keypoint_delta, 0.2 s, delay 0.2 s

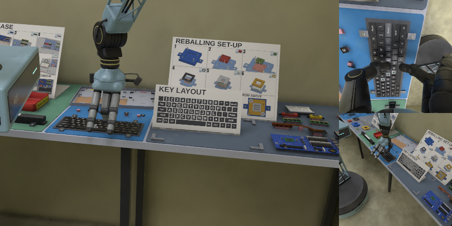R -170 465 1139, 1 100 -5, -9 -4 -99, 17, tips 0 -22 160, 30 121 161, 0 18 160, -30 125 156. Camera 501, 2 35 94, 100 -6 0

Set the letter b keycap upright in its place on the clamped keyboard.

R501494500499499495500500504t500501499i500504496m500500500r500500500
